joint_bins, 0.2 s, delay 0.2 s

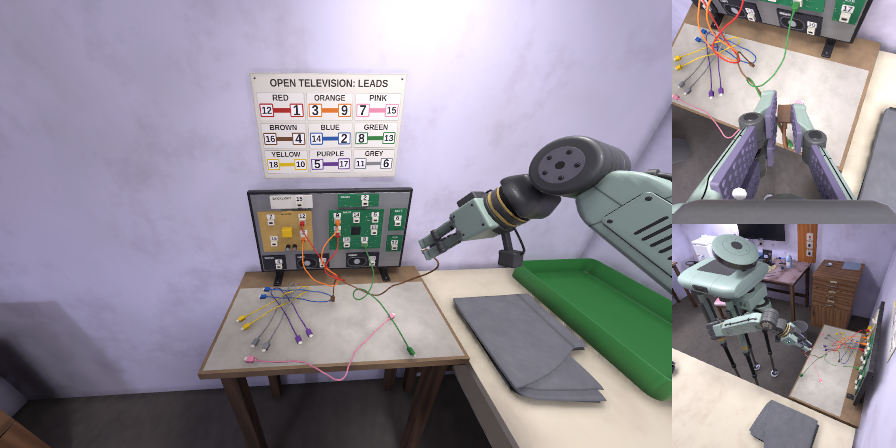R joints 104 108 -61 104 129 -76 -7, 634 -231 310, 53 32 -78, 35 -93 -14, 13. Torso joints 607. Base. Head -3 27. Camera 247 -5 567, 89 -5 -45, -5 -100 0

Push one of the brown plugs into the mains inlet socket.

128 128 128 128 128 128 128 0 128 128 128 128 128 128
